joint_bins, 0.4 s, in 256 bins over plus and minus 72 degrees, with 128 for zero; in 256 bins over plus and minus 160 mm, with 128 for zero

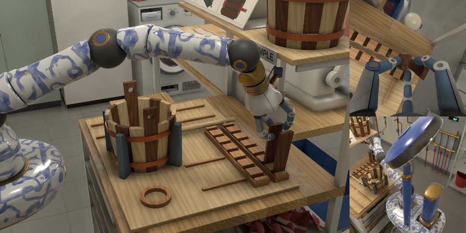R joints 3 64 -55 47 71 69 47, 754 -211 1046, 48 10 -87, -1 -99 -11, 34, tips 0 -25 147, 22 12 146, -22 13 146. Torso joints 573. Base. Camera 171 -1031 1565, 31 84 -44, 93 -36 -2

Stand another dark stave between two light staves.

128 128 128 128 128 128 128 45 128 133 128 125 126 128 131 127 128 128 128 128 128
